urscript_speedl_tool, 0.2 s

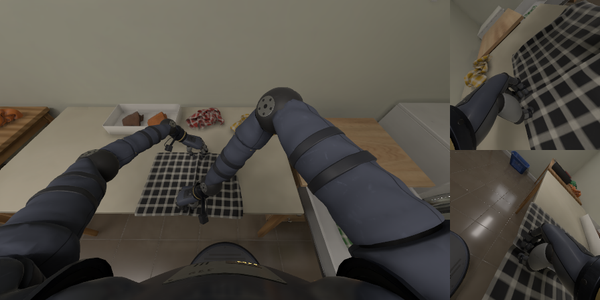R -152 656 204, -1 100 0, -100 -1 1, 15, tips 16 34 123, 21 63 124, 4 65 125, -13 64 121, -28 66 109. L -146 655 476, 1 100 0, -100 1 1, 32, tips 15 -25 124, 21 -72 125, 4 -72 125, -13 -68 121, -28 -70 109. Base. Head 0 52. Camera 1470, 0 79 62, 100 0 0

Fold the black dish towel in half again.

speedl(in_tool([-0.001, -0.004, 0.001, 0.00, 0.00, 0.00]), a=5) # right
rq_move(186) # right
set_thumb([-0.002, -0.016, 0.003]) # right
set_index([0.000, 0.008, 0.001]) # right
set_middle([0.000, 0.000, 0.000]) # right
set_ring([0.000, 0.000, 0.000]) # right
set_little([0.000, 0.000, 0.000]) # right
speedl(in_tool([-0.001, 0.001, 0.005, 0.00, 0.00, 0.00]), a=5) # left
rq_move(242) # left
set_thumb([0.005, -0.064, -0.021]) # left
set_index([0.000, 0.034, -0.009]) # left
set_middle([0.002, 0.018, -0.003]) # left
set_ring([0.000, 0.000, 0.000]) # left
set_little([0.000, 0.000, 0.000]) # left
set_base([0.000, 0.000, 0.00])
set_head([0.00, 0.00])
